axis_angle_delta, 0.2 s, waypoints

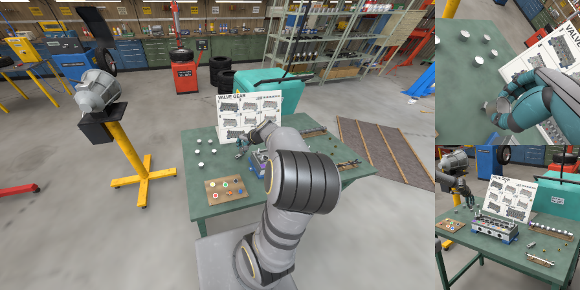R 470 -100 142, 0 1 -100, 98 19 0, 22, tips 13 22 104, 20 56 105, 6 57 105. Base. Camera 19 139 652, 70 -18 -70, -24 -97 0

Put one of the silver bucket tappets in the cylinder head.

position: -0.7 -6.1 4.7; rotation: -0.16 0.29 -0.94 2.1; gripper: 0.8; thumb: 0.2 1.5 -0.4; index: -0.1 -0.7 -0.2; middle: 0.0 -0.7 -0.3
base: 0.0 0.0 0.0
